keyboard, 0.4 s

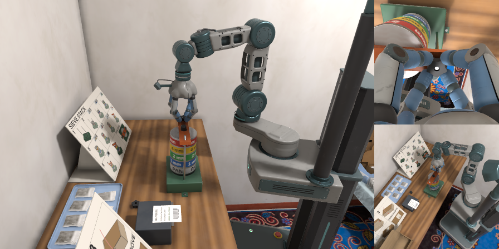R -9 475 951, 0 100 0, 60 0 80, 23, tips 0 -21 156, 21 0 156, 0 22 157, -21 0 156. Base. Camera 1529, 1 47 88, 100 -2 0

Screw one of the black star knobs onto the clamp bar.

> s1 e19 z5 thumb 0 -26 13 index 37 0 23 middle 0 39 25 ring -39 0 23
